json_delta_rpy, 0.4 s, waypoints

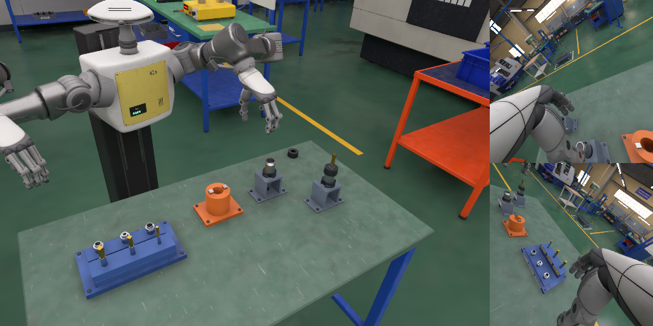R 434 -522 264, 0 0 -100, 98 19 0, 78, tips 11 4 134, 25 100 135, 6 97 135, -11 97 131. L 677 9 290, 0 0 -100, -100 -10 0, 73, tips 11 -7 134, 26 -96 135, 6 -97 135, -11 -43 71. Base. Camera 1235 -667 774, -54 61 -58, 73 68 4

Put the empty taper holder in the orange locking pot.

{"right": {"position": {"x": 33.7, "y": 19.6, "z": -54.6}, "rotation": {"roll": 0.3, "pitch": -0.1, "yaw": 13.6}, "grip": 0.48, "thumb": {"thumb_x": 2.9, "thumb_y": 15.8, "thumb_z": 0.0}, "index": {"index_x": -0.1, "index_y": -13.4, "index_z": 0.0}, "middle": {"middle_x": 0.0, "middle_y": -17.9, "middle_z": 0.0}, "ring": {"ring_x": 0.0, "ring_y": -17.9, "ring_z": 0.0}}, "left": {"position": {"x": 5.1, "y": 21.9, "z": -42.1}, "rotation": {"roll": 0.0, "pitch": 0.0, "yaw": 7.5}, "grip": 0.50, "thumb": {"thumb_x": 1.0, "thumb_y": -9.1, "thumb_z": -0.1}, "index": {"index_x": 0.0, "index_y": 7.5, "index_z": 0.2}, "middle": {"middle_x": 0.0, "middle_y": 8.9, "middle_z": 0.0}, "ring": {"ring_x": -0.3, "ring_y": 0.2, "ring_z": -0.5}}, "base": {"forward": 0.1, "left": 0.1, "turn_left": 0.0}}
